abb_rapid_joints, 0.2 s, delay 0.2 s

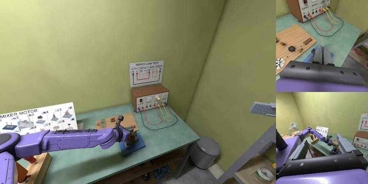R joints 141 101 83 128 146 69 -58, 322 -211 1365, 20 98 -7, 98 -20 1, 94. L joints 95 66 69 129 16 49 57, 539 156 982, 75 -32 -57, -40 -92 0, 7. Torso joints 770. Base. Camera 139 20 1511, 85 19 -50, 22 -98 0
T_ROB_R: MoveAbsJ [141.0,101.3,82.7,127.6,146.4,68.9,-58.0], vmax, fine, tool0;
T_ROB_R: g_MoveTo 94.0;
T_ROB_L: MoveAbsJ [94.7,66.4,69.3,129.2,15.8,48.9,57.0], vmax, fine, tool0;
T_ROB_L: g_MoveTo 7.0;
Set_torso [769.8];
Set_base [0.0,0.0,0.0];

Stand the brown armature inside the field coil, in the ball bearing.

T_ROB_R: MoveAbsJ [140.9,101.1,82.5,127.4,146.4,68.8,-58.2], vmax, fine, tool0;
T_ROB_L: MoveAbsJ [94.0,65.9,69.1,128.6,14.6,48.5,57.9], vmax, fine, tool0;
T_ROB_L: g_MoveTo 0.0;
